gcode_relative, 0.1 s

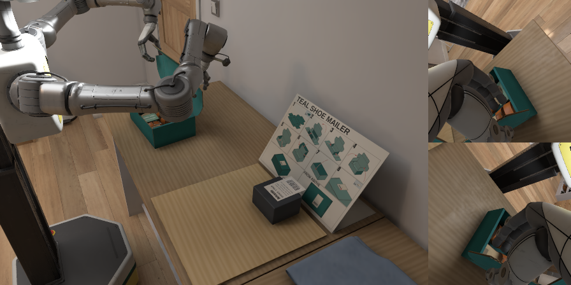R 636 -132 252, 32 34 -89, -95 8 -31, 34, tips 14 26 134, 25 76 135, 7 75 135, -11 77 132. L 603 293 252, 36 -29 -88, 93 21 31, 34, tips 14 -25 135, 25 -76 135, 6 -76 135, -11 -76 131. Base. Camera 143 -1246 857, 37 73 -57, 89 -45 0

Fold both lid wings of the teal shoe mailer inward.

T1 G91 G1 X1.6 Y1.0 Z-4.5
T2 G91 G1 X1.8 Y-1.3 Z-4.5 A0.0 B0.0 C0.0 S34.8
